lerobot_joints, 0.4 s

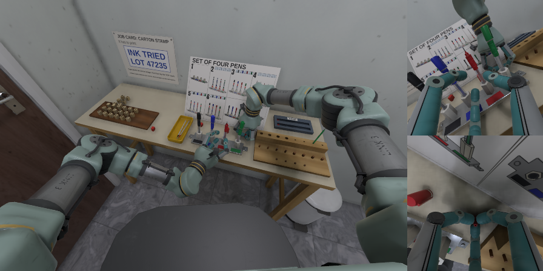R joints 87 26 -114 63 -103 77 -57, 610 -232 5, 0 0 -100, -34 -94 0, 6, tips 0 -10 132, 10 6 132, -10 6 132. L joints 67 14 -122 102 -20 -85 -125, 535 -92 84, 82 -57 0, -57 -82 1, 36, tips 0 26 146, 23 -13 146, -23 -13 146. Torso joints 362. Base. Camera 106 -5 594, 66 -3 -75, -5 -100 0
{"right_j1.pos": 86.7, "right_j2.pos": 26.3, "right_j3.pos": -114.2, "right_j4.pos": 62.9, "right_j5.pos": -102.7, "right_j6.pos": 77.4, "right_j7.pos": -56.7, "right_grip.pos": 4, "right_thumb_x.pos": 0.0, "right_thumb_y.pos": -10.4, "right_thumb_z.pos": 131.9, "right_index_x.pos": 10.2, "right_index_y.pos": 5.7, "right_index_z.pos": 131.8, "right_middle_x.pos": -9.9, "right_middle_y.pos": 6.0, "right_middle_z.pos": 132.2, "left_j1.pos": 67.2, "left_j2.pos": 14.0, "left_j3.pos": -121.7, "left_j4.pos": 102.0, "left_j5.pos": -20.2, "left_j6.pos": -84.5, "left_j7.pos": -125.2, "left_grip.pos": 25, "left_thumb_x.pos": 0.0, "left_thumb_y.pos": 25.5, "left_thumb_z.pos": 146.2, "left_index_x.pos": 22.5, "left_index_y.pos": -13.0, "left_index_z.pos": 146.5, "left_middle_x.pos": -22.8, "left_middle_y.pos": -13.0, "left_middle_z.pos": 146.3, "t1.pos": 361.7, "forward.pos": 0.0, "left.pos": 0.0, "turn_left.pos": 0.0}

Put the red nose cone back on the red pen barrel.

{"right_j1.pos": 98.0, "right_j2.pos": 28.5, "right_j3.pos": -115.4, "right_j4.pos": 70.2, "right_j5.pos": -100.6, "right_j6.pos": 85.6, "right_j7.pos": -74.4, "right_grip.pos": 0, "right_thumb_x.pos": 0.0, "right_thumb_y.pos": -0.9, "right_thumb_z.pos": 125.6, "right_index_x.pos": -2.6, "right_index_y.pos": -1.8, "right_index_z.pos": 121.4, "right_middle_x.pos": 2.8, "right_middle_y.pos": -2.1, "right_middle_z.pos": 121.7, "left_j1.pos": 67.1, "left_j2.pos": 14.0, "left_j3.pos": -121.7, "left_j4.pos": 102.0, "left_j5.pos": -20.2, "left_j6.pos": -84.5, "left_j7.pos": -125.2, "left_grip.pos": 25, "left_thumb_x.pos": 0.0, "left_thumb_y.pos": 25.6, "left_thumb_z.pos": 146.2, "left_index_x.pos": 22.2, "left_index_y.pos": -13.1, "left_index_z.pos": 146.4, "left_middle_x.pos": -22.5, "left_middle_y.pos": -12.5, "left_middle_z.pos": 146.3, "t1.pos": 361.8, "forward.pos": -0.1, "left.pos": 0.1, "turn_left.pos": 0.0}
